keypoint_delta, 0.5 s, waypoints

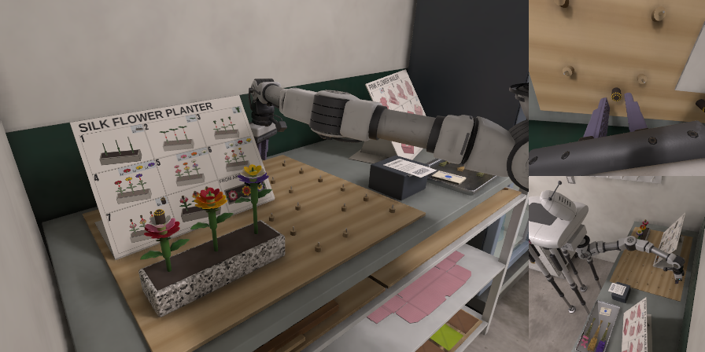R -27 394 1057, -9 99 6, -55 0 -83, 25. Base. Camera 443, -1 40 92, 100 4 0

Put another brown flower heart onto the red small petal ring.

R500517500497500497502500504 B500500500
